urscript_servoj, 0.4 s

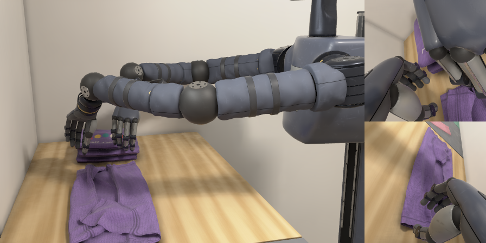R joints 80 31 -78 80 104 -65 -48, 584 -58 875, 9 1 -100, 0 100 1, 37, tips 15 21 124, 21 73 125, 4 73 125, -13 73 121, -28 75 109. L joints 82 5 -75 43 89 -56 -42, 718 -35 877, 20 3 -98, -33 94 -4, 37, tips 15 -21 124, 21 -73 125, 4 -73 125, -13 -74 122, -28 -76 109. Torso joints 588. Base. Camera 467 1142 1226, -3 -97 -23, -100 3 -2
servoj([1.3987, 0.5483, -1.3564, 1.4018, 1.8162, -1.1354, -0.8422]) # right
rq_move(156) # right
set_thumb([0.015, 0.021, 0.124]) # right
set_index([0.021, 0.073, 0.125]) # right
set_middle([0.004, 0.073, 0.125]) # right
set_ring([-0.013, 0.073, 0.121]) # right
set_little([-0.028, 0.075, 0.109]) # right
servoj([1.4399, 0.0802, -1.3105, 0.7496, 1.5613, -0.9795, -0.7269]) # left
rq_move(156) # left
set_thumb([0.015, -0.021, 0.124]) # left
set_index([0.021, -0.073, 0.125]) # left
set_middle([0.004, -0.073, 0.125]) # left
set_ring([-0.013, -0.074, 0.122]) # left
set_little([-0.028, -0.076, 0.109]) # left
set_torso([0.588])
set_base([0.000, 0.000, 0.0000])

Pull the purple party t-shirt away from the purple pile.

servoj([1.3870, 0.5446, -1.3517, 1.3862, 1.8252, -1.1348, -0.8572]) # right
rq_move(157) # right
servoj([1.4343, 0.0764, -1.3137, 0.7421, 1.5556, -0.9776, -0.7313]) # left
rq_move(155) # left
set_middle([0.004, -0.074, 0.125]) # left
set_ring([-0.013, -0.073, 0.122]) # left
set_base([0.000, 0.000, 0.0001])
